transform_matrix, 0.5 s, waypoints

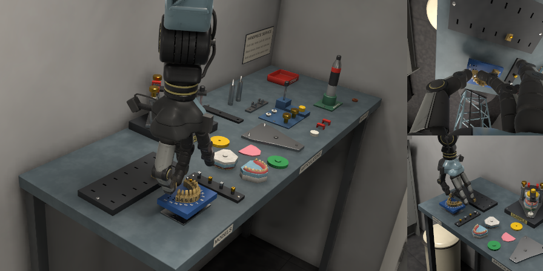R 494 357 79, 0 0 -100, 49 -87 0, 9, tips 0 -18 175, 30 97 176, 0 14 177, -30 107 171. Camera -159 841 589, 68 -57 -45, -60 -79 9
matrix: 0.874 0.486 0.001 0.494 0.486 -0.874 0.000 0.357 0.001 0.000 -1.000 0.079; gripper: 0.009; thumb: 0.000 -0.018 0.175; index: 0.030 0.097 0.176; middle: 0.000 0.014 0.177; ring: -0.030 0.107 0.171

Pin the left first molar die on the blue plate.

matrix: 0.872 0.490 0.000 0.493 0.490 -0.872 0.001 0.356 0.000 -0.001 -1.000 0.071; gripper: 0.000; thumb: 0.000 -0.008 0.171; middle: 0.000 -0.003 0.170; ring: -0.030 0.108 0.171
